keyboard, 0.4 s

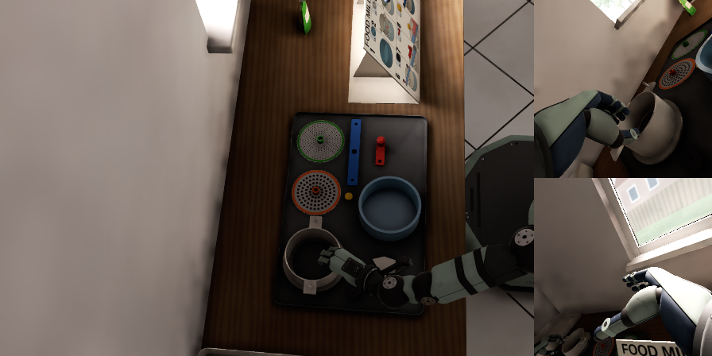R 61 1309 1058, -24 20 -95, -97 -8 23, 81, tips 13 -10 103, 18 89 104, 3 90 105, -11 90 102. L -40 1576 507, -34 90 26, 72 43 -54, 26, tips 13 -20 104, 18 -59 105, 4 -58 105, -10 -59 102. Base. Camera 2463, -12 90 42, 99 13 0

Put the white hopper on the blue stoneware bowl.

L> a1 f29 s5
